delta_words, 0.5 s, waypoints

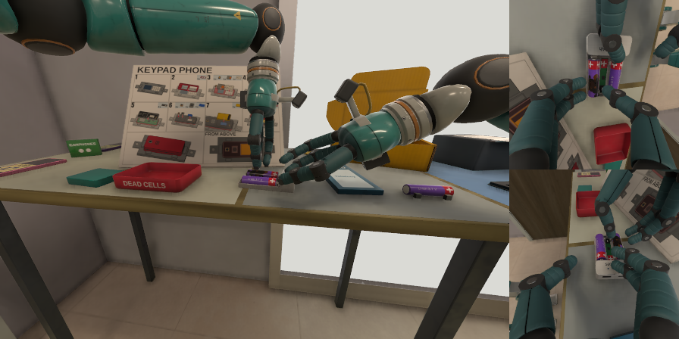R 59 89 269, -85 49 22, 24 -4 97, 50, tips 0 -34 145, 12 32 147, -12 33 147. L 10 91 337, -3 99 -14, -24 -14 -96, 23, tips 0 21 146, 12 -20 147, -12 -19 147. Base. Head 4 18. Camera 134, 0 32 95, 100 0 0

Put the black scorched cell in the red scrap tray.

R down 13 away 1 tipnear 2 tipright 1 open 5t500500500i500500500m500510502 L down 32 away 3 tipaway 0 close 3t500500500i500504500m500503500 B500500500
